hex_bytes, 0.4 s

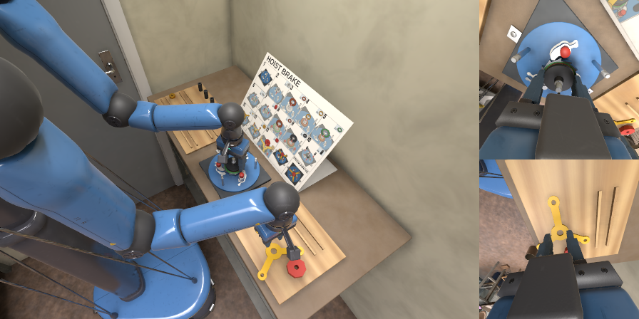R 81 711 256, 0 100 0, 87 0 50, 30. L -30 733 529, 0 100 0, 88 0 -48, 55. Base. Camera 790, -1 80 60, 100 1 0

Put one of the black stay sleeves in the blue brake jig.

800800800800800800AE6800800800800800800494800800800
